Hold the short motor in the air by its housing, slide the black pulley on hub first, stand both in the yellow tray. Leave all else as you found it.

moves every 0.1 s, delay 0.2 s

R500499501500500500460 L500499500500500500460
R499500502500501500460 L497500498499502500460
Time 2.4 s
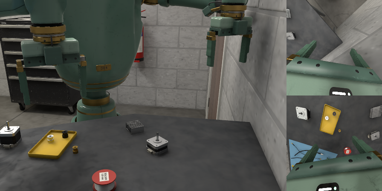C520 R451549391501600500591499542110e383501416 L561541440500600500591500542110e578499509

R499501503500502500460 L494502495497504501470
R498502505500503500467 L490505492495507502500
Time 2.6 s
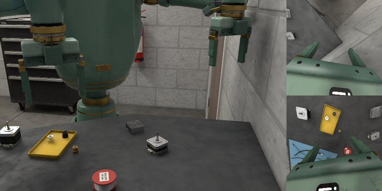C520 R451549392501600500591499542071e383501416 L561541439500600499591501541069e578500509

R498503507500503500500 L486506489493511503500
R498504509501504500500 L483507486491513503500
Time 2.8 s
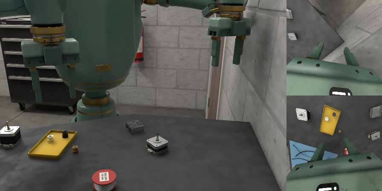C520 R451549393501600500592499540038e382502417 L559542437498600496593503536066e577502508

R497505510501505500500 L482508484490514503500
R497506511501506500500 L481508484490514503500
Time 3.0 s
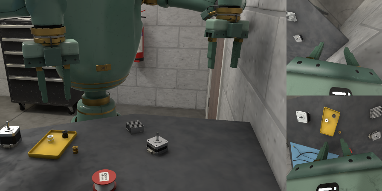C520 R450550394501600501593499537038e382502417 L555543434495599489596508526066e576505508

R497507512501507500500 L481508484490514504500
R496508513501508500500 L481509484489514504500
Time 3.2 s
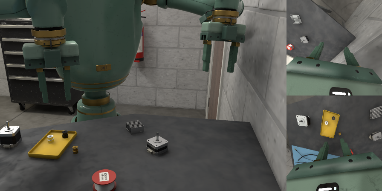C520 R450551396501600501594499534038e381502417 L552545431492599485598510518066e575507508

R496508513501508500500 L481509484489514503500
R496509513501508501500 L481508485489514503500
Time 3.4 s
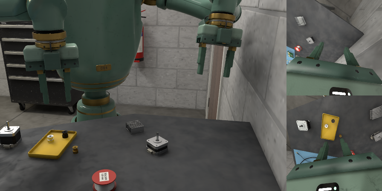C520 R449554399501600502596499527038e379503418 L547547427486596476599515503066e573513507

R496510513501508501500 L480508485489514503500
R497511513501508500500 L481509485489513503500
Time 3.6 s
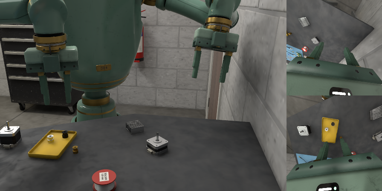C520 R448556402500600502598499521038e378503418 L543549423481594471598517491066e571517507

R497511512501508500500 L481509484489513503500e487521498
R497511510501507500500 L481509485489514503500
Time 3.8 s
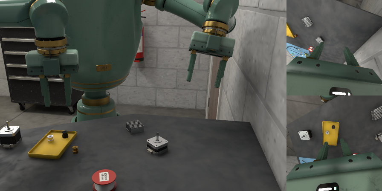C520 R447558405500600503599499515038e377504419 L538552420476591465596518479066e569521506

R498512509501507500500 L480510485489514503500
R498512508501507500500 L480510485488513503500
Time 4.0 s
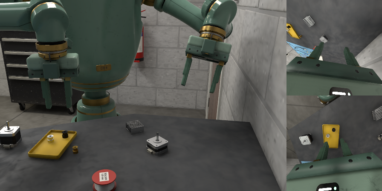C520 R447561407500600504600499509038e376505419 L534554416470587461593518468066e566526505

R498511507501506500500 L481510485488512504500
R498510505501505500500 L482510486488513504500
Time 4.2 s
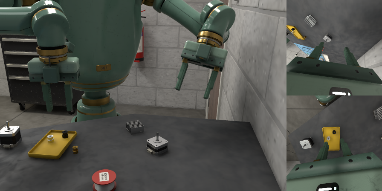C520 R447564409501600505600499503038e375507420 L530556412464583457589517457066e563529505

R499510504501505500500 L482511486488513503500
R499509504501505500500 L481512487488512503500
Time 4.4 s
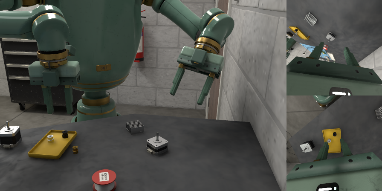C520 R446566410501600505600499500038e375507420 L527558410458579455585516449066e561531504

R499508503500505500500 L482512488488511503500
R499508502500504500500 L484512489489511503500
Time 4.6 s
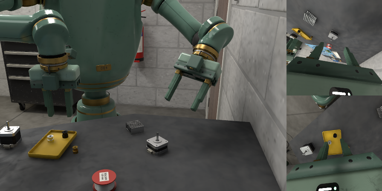C520 R446568411501600506600499495038e375509420 L522561406450572452577512438066e556536503

R500507502500503500500 L487511490490510503500
R500506501500503500500 L489510493491508503500
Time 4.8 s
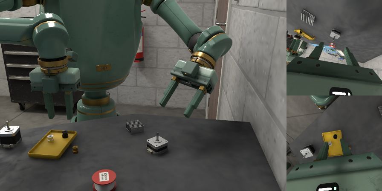C520 R446570411501600506600500492038e374510421 L518564403445567451571508430066e552538502

R500505501501503500500 L491509495492506502500
R500504502501502500500 L493508496494504502500
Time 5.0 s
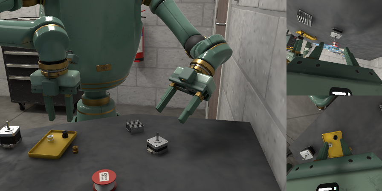C520 R446572411501600506599500490038e374510421 L516567402440562450566504425066e549540501

R500503501500502500500 L496506497496503501500
R500502501 L497503499497503501500
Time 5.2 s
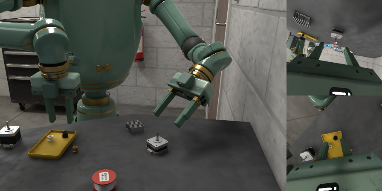C520 R446573412501600507599500488038e375511421 L514569401437559449563502423066e547541501

hold
hold
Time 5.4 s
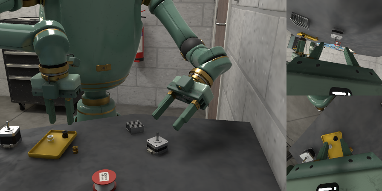C520 R446573412501600507599500487038e375511421 L514569400436558450562500422066e547541500

R499499500
hold
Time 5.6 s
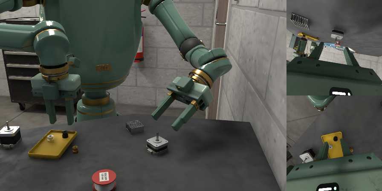C520 R446573412501600507599500487038e375511421 L513569400435557450561500421066e546542500

hold
hold
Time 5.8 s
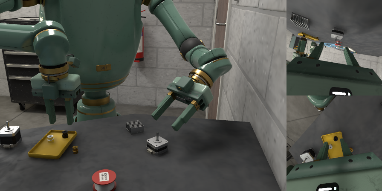C520 R446573412501600507599500487038e374511421 L513569400435557450561500421066e546542500

R499499500
hold
L500500500
hold
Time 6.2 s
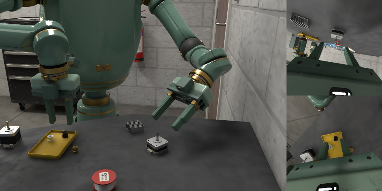C520 R446573412501600507599500487038e374511421 L513569400435557450561500421066e546541500

R501501501500500500488 L500501500500500500492
R502505501 L498507497
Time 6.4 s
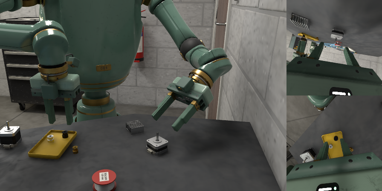C520 R446573412501600507599500487038e374511421 L513570400435557450561500421066e546541500

R502510501 L496514493500499500500
R501513500 L494518492
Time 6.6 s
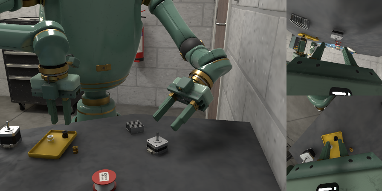C520 R446574412501600507599500487026e374511421 L513570400435557450561500421058e546541500

R500514500 L493518494
R499512501 L493516495
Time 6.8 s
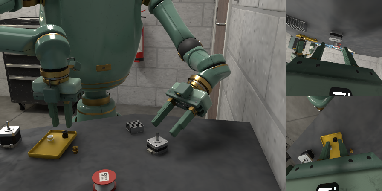C520 R446577412501600507599500487026e375513422 L512575398436557449562500421058e543542498

R500510501 L494514496
R500508501 L495511497
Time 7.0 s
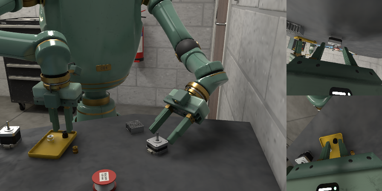C520 R446580412501600507599500487026e375515422 L510579396435557449562500421058e540542496

R500506501 L496508498
R500503501 L498504499
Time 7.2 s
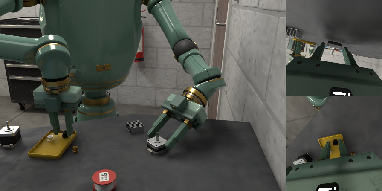C520 R446582412501600507599500487026e376516422 L509582396436557449562500422058e538542495

hold
R500500500
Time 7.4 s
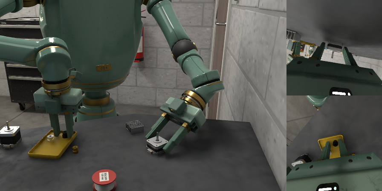C520 R446583412501600507599500487026e376516423 L509583395435557449562500421058e538542495

hold
hold
hold
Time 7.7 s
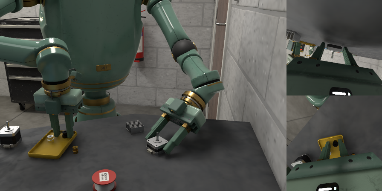C520 R446583412501600507599500487026e376516423 L509583395436557449562500422058e538542495

R500499501
hold
R500500501
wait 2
R500499500500500500474 L500499500500499500460
L500499500500499500460
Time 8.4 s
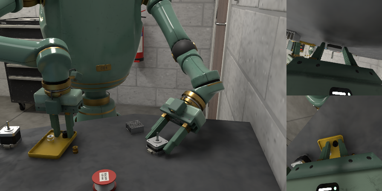C520 R446583412501600507599500487026e376516423 L509583395436557449562500422058e538542495

L499500501500500500460
L500500501500501500490
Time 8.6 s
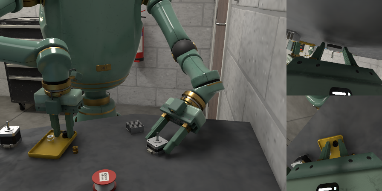C520 R446583412501600507599500487026e376516423 L509583395436557449563500422046e538542495

L500500501500500500490
L500500500500500500490
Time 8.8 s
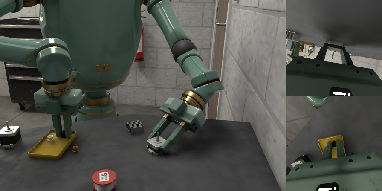C520 R446583412501600507599500487015e376516423 L509583395436557449562500422042e538542495

hold
hold
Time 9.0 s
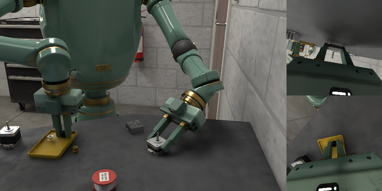C520 R446583412501600507599500487015e376516423 L509583395436557449562500422042e538542495

Le506497501
Le510495500
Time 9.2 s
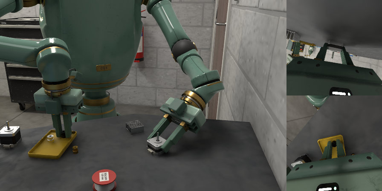C520 R446583412501600507599500487015e376516423 L509583395436557449562500422042e538542495

hold
R500499501 L500499501
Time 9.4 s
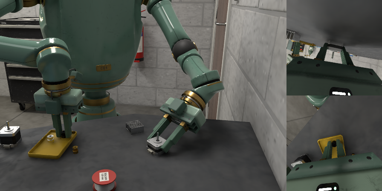C520 R446583412501600507599500487015e376517423 L509583395436557449562500422042e540541495

R500496501 L500495501
R500492500 L499488501
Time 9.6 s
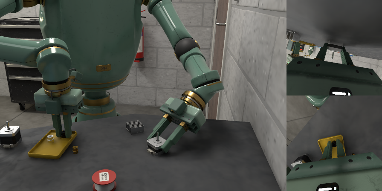C520 R446583412501600507599500487015e376517423 L509583395436557449562500422042e540541495

R501487500 L499481500500498500500
R501481500 L498477500500493500500e513498509
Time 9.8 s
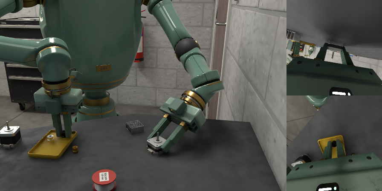C520 R446582412501600507599500487015e376516422 L509582395436557449562500422042e541541495

R502477500 L492476501500488500500
R505472500500499500500 L481478504500485500500
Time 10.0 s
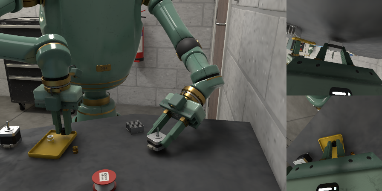C520 R447579412501600507599500487015e376514422 L509577395438558447565500424042e544540497

R507469499500498501500 L472484507500484500500
R510467498 L467489508500483500500
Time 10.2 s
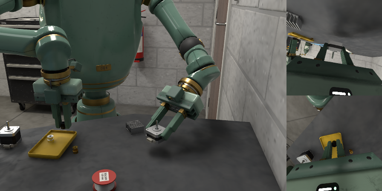C520 R447573412501600507599500487015e376510420 L506572395444558441572500431042e546542500

R514467497500499500500 L465494508499482501500e474522511
R517469496500498500500 L464496508499481501500e462526510
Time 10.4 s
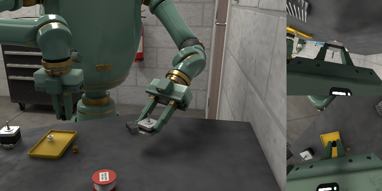C520 R449568411501600507599500488015e377508420 L501570397450558436579500438042e546543502

R519474496 L466497508500481500500
R521480495500499500500 L469498508500483500500
